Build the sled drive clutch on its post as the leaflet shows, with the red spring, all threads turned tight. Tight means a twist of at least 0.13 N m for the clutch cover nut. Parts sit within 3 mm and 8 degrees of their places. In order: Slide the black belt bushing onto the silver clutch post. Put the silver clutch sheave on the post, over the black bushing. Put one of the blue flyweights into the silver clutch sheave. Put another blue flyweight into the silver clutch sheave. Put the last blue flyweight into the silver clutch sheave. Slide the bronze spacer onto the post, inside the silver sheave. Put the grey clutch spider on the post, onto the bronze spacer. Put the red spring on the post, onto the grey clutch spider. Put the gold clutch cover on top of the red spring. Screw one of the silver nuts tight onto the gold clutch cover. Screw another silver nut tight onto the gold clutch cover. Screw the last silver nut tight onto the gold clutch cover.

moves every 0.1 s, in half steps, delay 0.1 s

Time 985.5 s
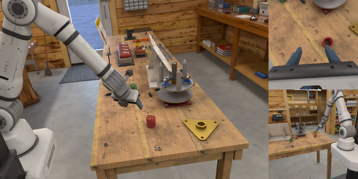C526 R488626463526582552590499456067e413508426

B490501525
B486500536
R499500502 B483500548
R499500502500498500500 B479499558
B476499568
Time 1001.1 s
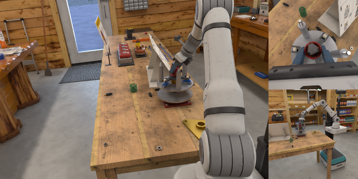C526 R543610521460582541571499571045e556521414

hold
R498500499500500500511
hold
hold
R500500500
hold
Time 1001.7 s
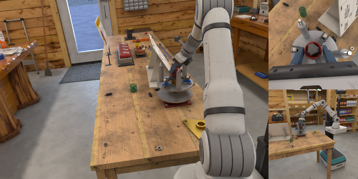C526 R543610521460582541571499571056e556522414

hold
R501498498
R502494497
R507484493
R511474488
R515460486
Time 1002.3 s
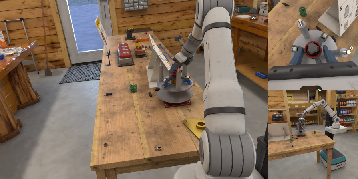C526 R544609520460582541571499571056e556521413

R516446484
R514428483
R514418480500498500512
R513424475
R514440469
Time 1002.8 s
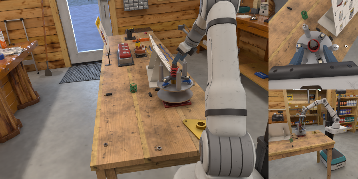C526 R548594516460582541570499571056e556515405

R512468457499502502500
R511494445
R513526431500502500500
R517550422
R518570413500504500500
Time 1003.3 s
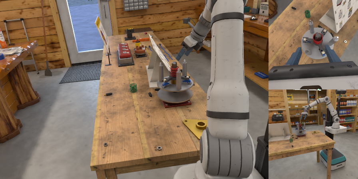C526 R551588504460582542571499570068e556508394

R521580410
R520582407498504499500
R519584409498504499500
R518584410498506499500
R520586412498506499500
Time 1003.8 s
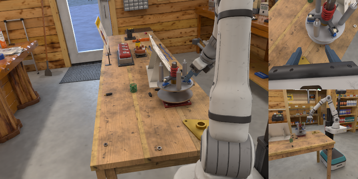C526 R557608481461581543573499568068e558504385

R520588412500506500500
R519588416500506500500
R517582422498506499500
R515574433498504499500
R511562445500504500500
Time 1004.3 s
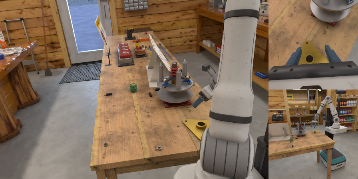C526 R562630459464581545577499563068e563505386

R511550456500504500500
R506534470
R504520481
R501510491
hold
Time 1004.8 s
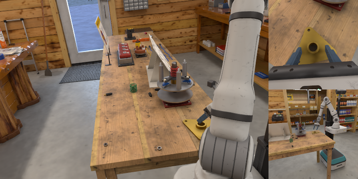C526 R565642449465581546579499561068e569509390

hold
hold
R499504502
R497510505
R494520508
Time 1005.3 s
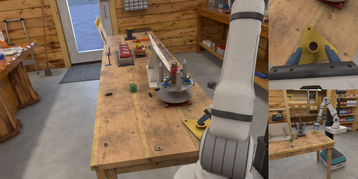C526 R565643449465581546579499561068e569509391

R490526510
R489532512
R489532512
R492528512
R494520508
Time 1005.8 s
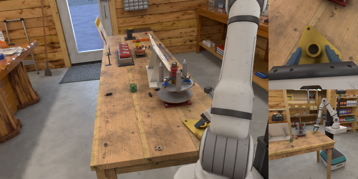C526 R562650452465581546579499561068e571514398

R497512505
R499506502
R499502502
hold
hold
R498500499500500500460
